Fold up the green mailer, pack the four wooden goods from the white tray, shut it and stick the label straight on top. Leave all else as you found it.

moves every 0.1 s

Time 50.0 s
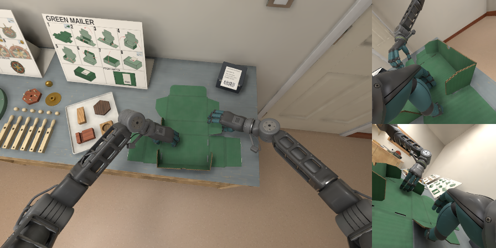C568 R531689320452585522423447535053t515513624i521580625m504580626r487581621e611628229 L478697299498600497400498506052t515487625i521420625m504420625r488419622e407638231 E500569

R471479502498500495500e506483522
R466485502497500493500e501484527
R464494502498500495500t500502500e493489527
R463506500
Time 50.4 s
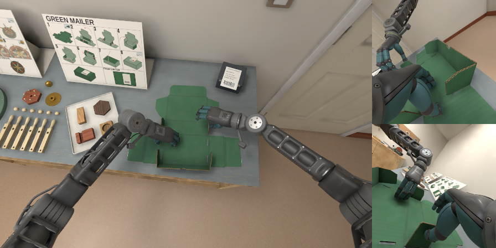C568 R518683321459589519419454537054t515511624i521580625m504580626r487581621e611622239 L478698299498600497400498506052t515487625i521420625m504420625r488419622e407638231 E500569

R466515500t500503500 Lm499484504
R475523498500500501500
R486524498 L499510495
R496518498t501502501 L502497494
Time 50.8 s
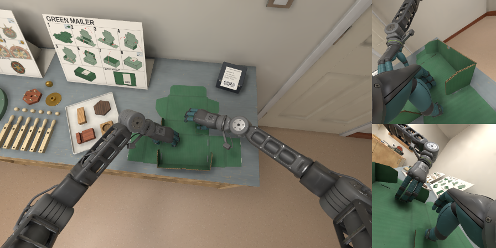C568 R507691321458589519419454537052t514514624i521580625m504580626r487581621e602628242 L477698299498600497400498506052t515487625i521420625m504420625r488419622e407638231 E500569

L508483493
L524483490m500490501
R498505498501500501500t500496501 L536489487500499501500m501508498
L538497476m501512498
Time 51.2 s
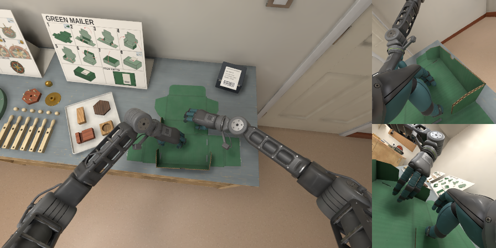C568 R507691322458589519419454537047t516519625i521580625m504580626r487581621e602628242 L486692295495600495400495506059t515487625i521420625m503407629r488419622e409639232 E500569

Rt499493500 L530501468m501512497
Rt500491500 L518508473m500507498
Rt500491500 L509516483500499500500
Rt500490500 L503521492
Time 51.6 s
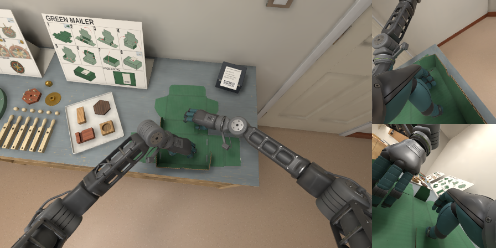C568 R507691322458589520419454537047t515518624i521580625m504580626r487581621e601629242 L495695285495600495400495505053t515487625i521420625m504419626r488419622e412641228 E500569

R501503498t500490500 L500520497
R508492498499500499500t500489501 L499513500
R516481498499499497500t500488501 L497512499i499499500
R522481499502494490500
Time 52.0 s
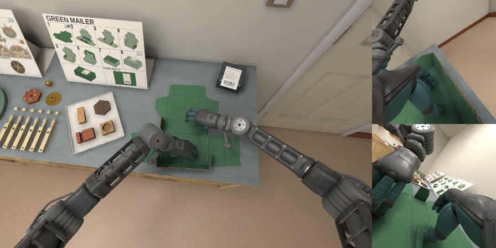C568 R510688321460590519418456537057t515508625i521580625m504580626r487581621e606625242 L496698285498600496400498505050t515487625i522422625m505422624r488419622e413642227 E500569

R521491498504488482500t500499500e519468521 L496511499499500503500i499497501m499496502
R521500497505486478500t500505500e513469523
R521504497505485477500t500507500 Li499496501m499494503
R520506495505485476500 Li499496501m499494503
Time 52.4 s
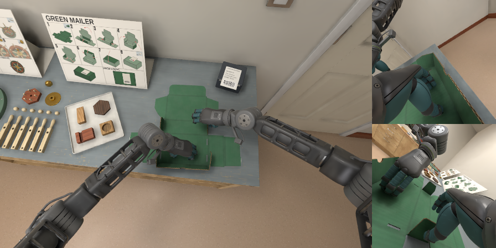C568 R519686320483596520404479518055t515510625i521580625m504580626r487581621e611613250 L496697285498600495400498506050t515487625i521422625m504422624r488419622e412642227 E500569

R518505497505486477500 Li499495501m499493503
R512503499503491485500
R505501499 Lm499493503
Li499495501m499492503
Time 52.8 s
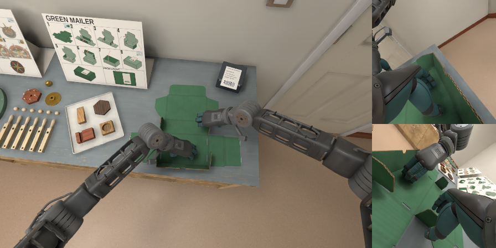C568 R525688320502597524400500504053t515513625i521580625m504580626r487581621e611609254 L496697285498600495400498506050t515487625i521421625m504422624r488419622e412642227 E500569

hold
Rt501509500i500493500 Li498494501
Rt502520501i501493502 Lm499491503
Rt502520500i502485498 Li498494500
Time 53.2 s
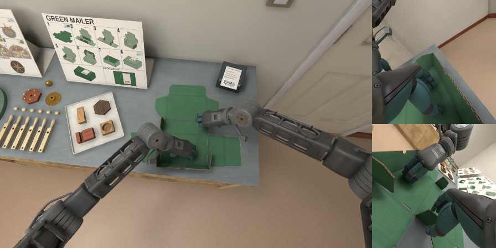C568 R525688319501597524400500505038t516525626i522575626m504580626r487581621e611609254 L496697285498600495400498506051t515487625i521421626m504421625r488419622e412642227 E500569

Rt502521498i501485497 Lm499491503
Rt502515498i500485497
Ri499486495 Lm499490503
Ri499486494
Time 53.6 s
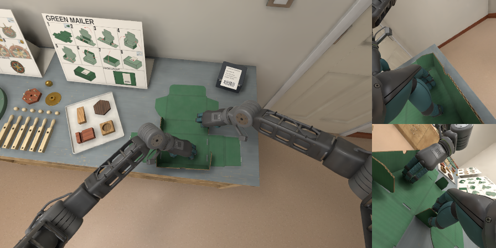C568 R525688319501597524400500505012t518541624i522556622m504580626r487581621e611609254 L496697285498600495400498506052t515487625i520419626m504421625r488419622e412642227 E500569

Rt500502499i498487494 Li500496500
Rt499504498i498487493
Rt499506497i498487493 Lm499489504
Rt499510496i499487493
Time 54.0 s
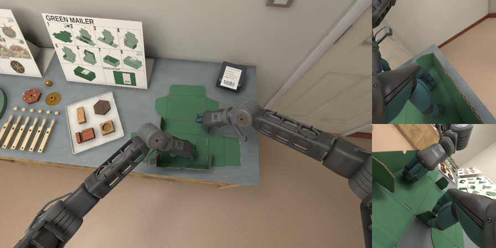C568 R525688319501597524400500505013t517537625i519550619m504580626r487581621e611609254 L496697285498600496400498506052t515487625i520419626m504421625r488419622e412642227 E500569

Rt499514495 Lm498488504
Rt499519493 Li500497500
Rt499524491
Lm498487504
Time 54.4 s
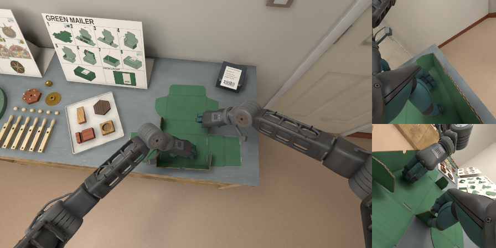C568 R525688320501597524400500505012t517539624i522550619m504580626r487581621e611609254 L496697285498600496400498506052t515487625i520418626m504421625r488419622e412642227 E500569

R500500500 Li501498500
Rt495508497 Lm498486504
R500500500t495511496
Rt495515494 Li501500500m497485504
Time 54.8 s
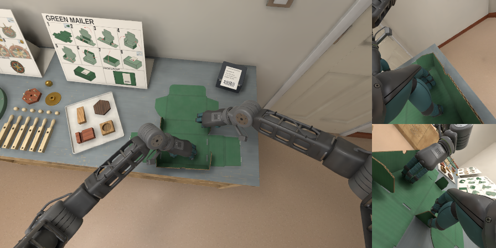C568 R525688319501597524400500505013t516537625i522550619m504580626r487581621e611609254 L496697285498600496400498505052t515487625i521417625m504421625r488419622e412642227 E500569

Rt495519492
Rt495522491 Lm497484504
R499497496503500500500t495524490 Li500501500
R498493486506501500500 Lm497483504
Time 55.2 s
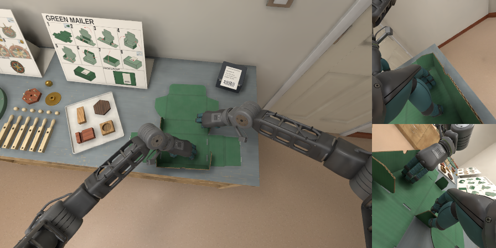C568 R525687319502596526400500505012t515539624i522551620m504580626r487581621e612609254 L496697285498600496400498505052t515487625i522418625m504421625r488419622e412642227 E500569

R497492477508501500500 Li500502500
R496494472509500501500
R496498471509500501500 Li499503500m497482504
R497503470508500500500
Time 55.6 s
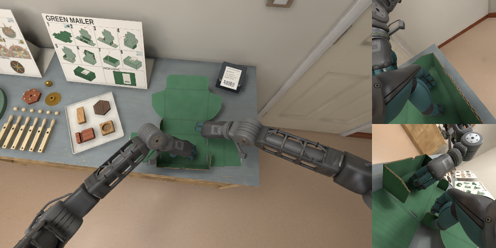C568 R524686309502592539400499507011t508540624i523552620m504580626r487581621e618610246 L496697285498600496400498506052t515487625i521419625m504421625r488419622e412642227 E500569

R496509471508500500500 Li499502500m497481504
R496514472507500500500 Li500502499
R497515477505500501500
R498511485
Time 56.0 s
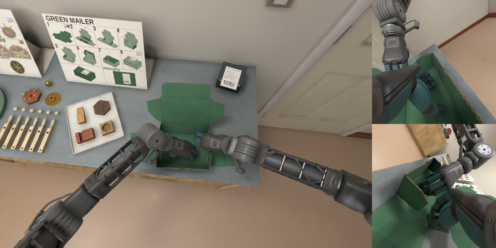C568 R523690302502588548400498508011t504541623i523553621m504580626r487581621e620615237 L496697285498600496400498506050t515487625i521421625m504421625r488419622e412642227 E500569

Li500499501m497480504
Li500498501m497480503
hold
R498505495 Lm497479503
R498508495
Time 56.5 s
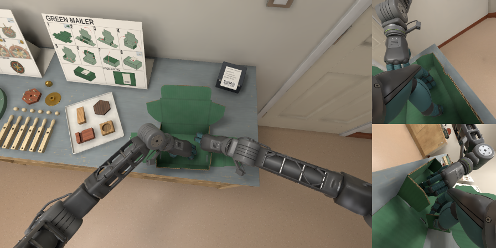C568 R523690301502588548400497509011t503541623i523553621m504580626r487581621e620616236 L496697285498600496400498506051t515487625i521420625m504421625r488419622e412642227 E500569

R499509495
R499509496499499499500t507505499
R499509497t511508498 Lm497479503
R499509497t514512496
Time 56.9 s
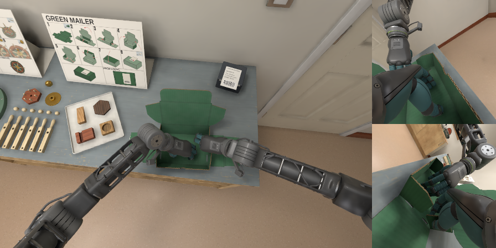C568 R523692301502588548400498508013t506536624i522549619m504580626r487581621e619617236 L496697285498600496400498506052t515487625i521420625m504420625r488419622e412642227 E500569

R500508497t515518495
R501508497t515523493
Rt514526491
R501506498
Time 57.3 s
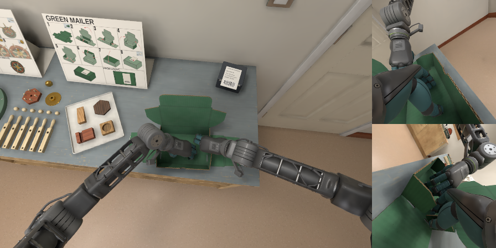C568 R523693301502588548400498508013t513537625i522549619m504580626r487581621e619617236 L496697285498600496400498506052t515487625i521419625m504420625r488419622e412642227 E500569

hold
hold
hold
Rt508524489m500490500
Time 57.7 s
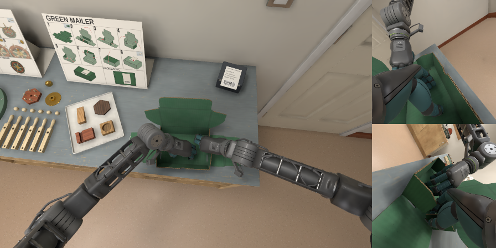C568 R523693301502588548400498508012t515538625i523550619m504580626r487581621e619617236 L496697285498600496400498506052t515487625i521419625m504420625r488419622e412642227 E500569

Rt508524488m499490500
Rm500486496
Rm500486495
Rt508524489m501486494
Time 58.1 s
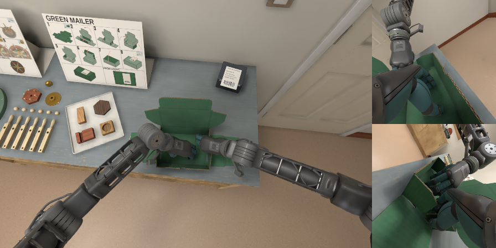C568 R523693301502588548400498508003t515538624i523551619m504563622r487581621e619617236 L496697285498600496400498506052t515487625i521419625m504420625r488419622e412642227 E500569

Rm501487493
Rm501488493
Rm500488492 Li501501500
hold
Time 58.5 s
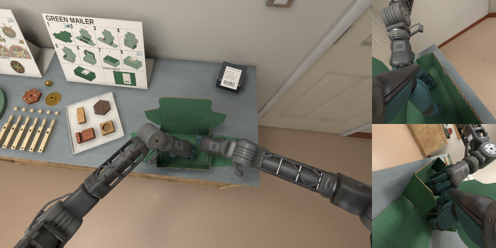C568 R523693301502588548400498508000t515538624i522550619m504551616r487581621e619617236 L496697285498600496400498506052t515487625i521420625m504420625r488419622e412642227 E500569

Rm501489491
hold
Li500501499
hold
R501505497 Li499500500
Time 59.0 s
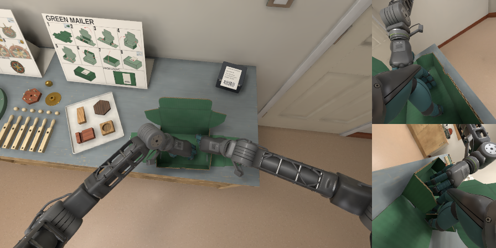C568 R523693301502588548400498508000t515537624i522550619m504551615r487581621e618617236 L496697285498600496400498506051t515487625i522421625m504420625r488419622e412642227 E500569

R501507495
R501508495
R501509495
R502508495
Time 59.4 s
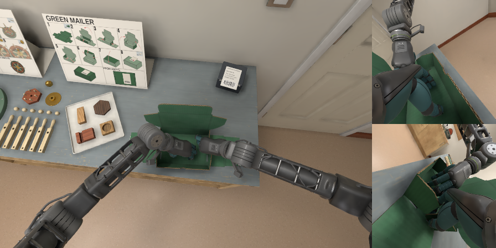C568 R522695300502588548400498508000t514537624i522550619m504550614r487581621e618618235 L496697285498600496400498506052t515487625i521420625m504420625r488419622e412642227 E500569

R502507496
hold
R502506497
hold
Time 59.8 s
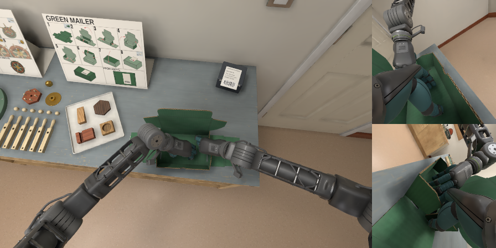C568 R522695300502588548400498508000t515537624i522549619m504550613r487581621e618618235 L496697285498600496400498506052t515487625i521420625m504420625r488419622e412642227 E500569

hold
hold
L499495499
L499478499
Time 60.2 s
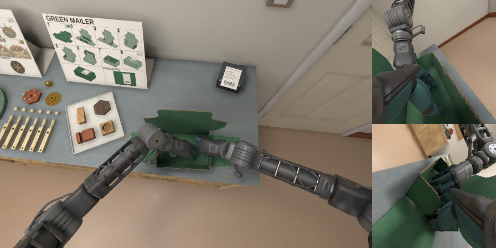C568 R522696300502588548400498507000t515537624i522549619m504550613r487581621e618619235 L495696285497600496400497505056t515487625i521420625m503412627r488419622e412642227 E500569

L501464499m499491501
L499458500m502512499
R501505497 L499457500m503518498
L497459500500500499500
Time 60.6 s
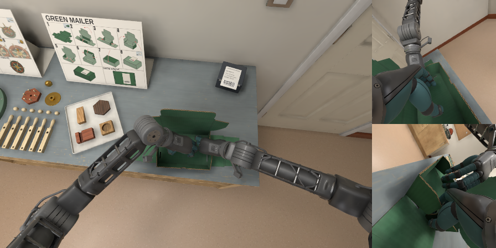C568 R522695300502588548400498508000t515537624i522549619m504550613r487581621e618618235 L495680285495600495400495505056t515487625i521420625m503412627r488419622e409640230 E500569

L488466501500500491500m501507498
L476477502500499483500
L468490503500499477500
L465500503501500474500
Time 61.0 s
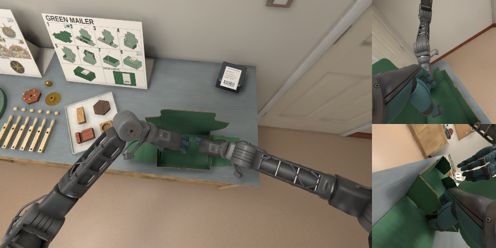C568 R522696300502588548400498508000t515537624i522549619m504550613r487581621e618618235 L488669286516599496401516504052t515487625i521420625m504419625r488419622e401638224 E500569

L464505504501500473500
L466506504501499475500e492501469
L478504503501499484500
hold
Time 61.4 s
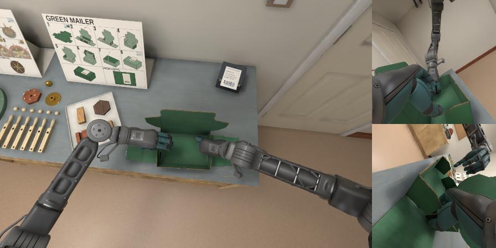C568 R522696300502588548400498508000t515537624i522549619m504550613r487581621e618618235 L476671287547588498412547504052t515487625i521420625m504419625r488419622e396638212 E500569

L499501500
hold
Lt509511500i500492500m500491500r500491500
Lt513517500i500495501m500485501r500485500
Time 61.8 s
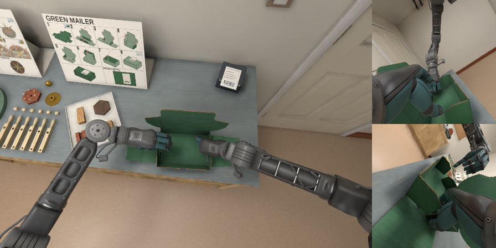C568 R522696300502588548400498508000t515537624i522549619m504550613r487581621e618619235 L476671288547588498412547504056t516489625i521419625m504418625r488418622e396638212 E500569

Lt513522499i500496501m500485501r500485499
Lt512523495i500498501m500485499r500489500
Lt513523491i500496500m500488499r500493500
Lt513522487i500496500r500495500
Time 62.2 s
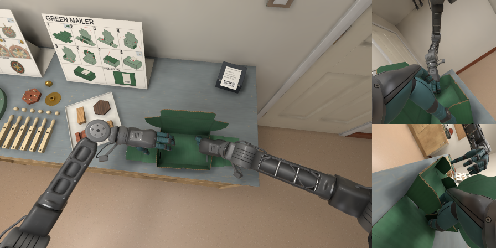C568 R522696300502588548400498508000t515537624i522549619m504550613r487581621e618619235 L476671288547588498412547504096t534517621i521413626m504398625r487401622e396638212 E500569

Lt514516489i500496500
Lt513508491r500499500
Lt510504494i500497500
Lt511503494i500497500
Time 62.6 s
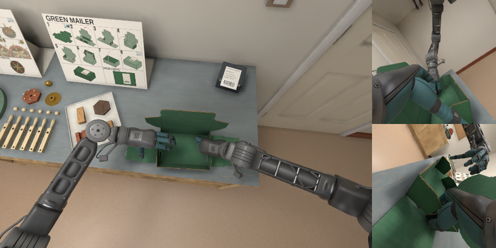C568 R522696300502588548400498508000t515537624i522549619m504550613r487581621e618619235 L476671288547588498412547504096t550531609i521409626m504394625r487398622e396638212 E500569

Lt509501496
Lt510499496i500497500
Lt513499493i500497500
Lt513499493
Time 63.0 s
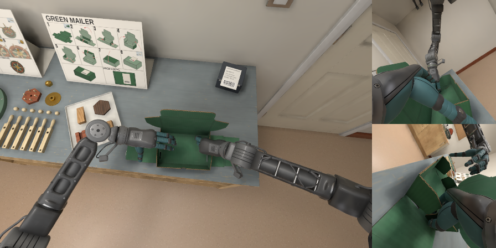C568 R522696300502588548400498508000t515537624i522549619m504550613r487581621e618619235 L476671288547588498412547504096t563531604i521404626m504394625r487398622e396638212 E500569

Li500497500
L500500500t508499496i500496499
L500500501t509498494i500496499
Lt510498493i500495499
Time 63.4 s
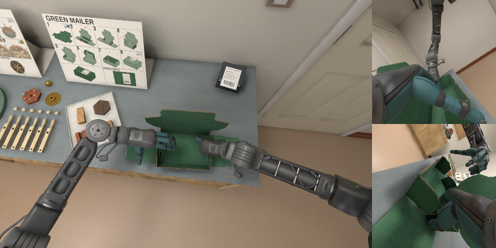C568 R522696300502588548400498508000t515537624i522549619m504550613r487581621e618619235 L476671288547588498412547504096t576528598i521400626m504394625r487398622e396638212 E500569

Lt510499492i500498500
Li500498500
Lt508498494
L501503499t511497490
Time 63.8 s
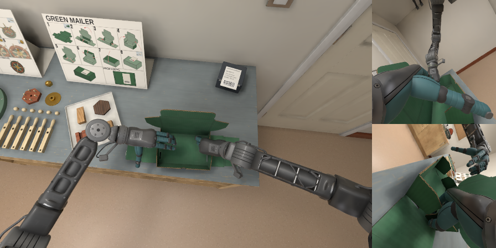C568 R522696300502588548400498508000t515537624i522549619m504550613r487581621e618619235 L476671288547588498412547504096t587526590i521398625m504394625r487398622e396638212 E500569

L501509498t512496488
L502514498t511497487
L502515498t510496487
L502515498t508496490
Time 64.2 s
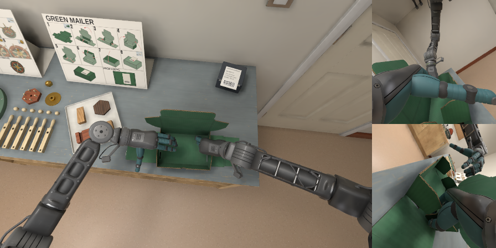C568 R523696300502588548400498508000t515537624i522549619m504550613r487581621e618619235 L477675287547588498412547504096t601520575i521398626m504394625r487398622e397639212 E500569

L501515498t507496491
L501515498t506496491
L501515498t507495488
L502515498t507495487
